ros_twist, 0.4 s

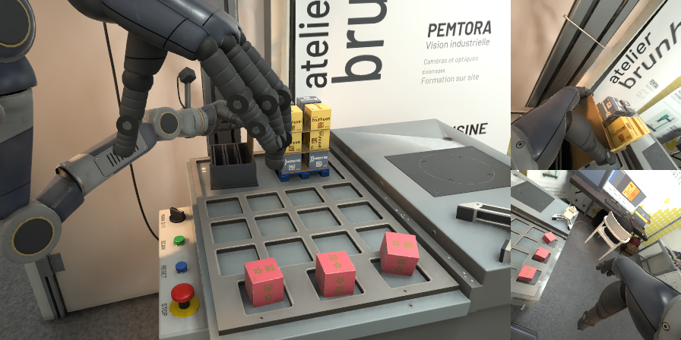R 399 -24 1040, 0 0 -100, 100 0 0, 96, tips 15 -12 123, 21 106 124, 4 106 125, -13 107 122, -28 104 102. L 411 569 856, 95 17 -26, 18 -98 0, 96, tips 16 18 120, 21 -115 120, 4 -110 123, -13 -111 120, -28 -104 102. Base. Camera 458 -308 1157, -5 89 -44, 100 4 -2

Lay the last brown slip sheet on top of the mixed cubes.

right_twist: {linear: {x: 0.000, y: 0.000, z: 0.000}, angular: {x: 0.00, y: 0.00, z: 0.00}}
right_gripper: {position: 0.096}
right_thumb: {thumb_x: 0.000, thumb_y: 0.000, thumb_z: 0.000}
right_index: {index_x: 0.000, index_y: 0.000, index_z: 0.000}
right_middle: {middle_x: 0.000, middle_y: 0.000, middle_z: 0.000}
right_ring: {ring_x: 0.000, ring_y: 0.000, ring_z: 0.000}
right_little: {little_x: 0.000, little_y: 0.000, little_z: 0.000}
left_twist: {linear: {x: 0.004, y: 0.002, z: 0.100}, angular: {x: -0.02, y: 0.15, z: -0.12}}
left_gripper: {position: 0.096}
left_thumb: {thumb_x: 0.000, thumb_y: 0.000, thumb_z: 0.000}
left_index: {index_x: 0.000, index_y: 0.000, index_z: 0.000}
left_middle: {middle_x: 0.000, middle_y: 0.000, middle_z: 0.000}
left_ring: {ring_x: 0.000, ring_y: 0.000, ring_z: 0.000}
left_little: {little_x: 0.000, little_y: 0.000, little_z: 0.000}
cmd_vel: {linear: {x: 0.000, y: 0.000}, angular: {z: 0.000}}
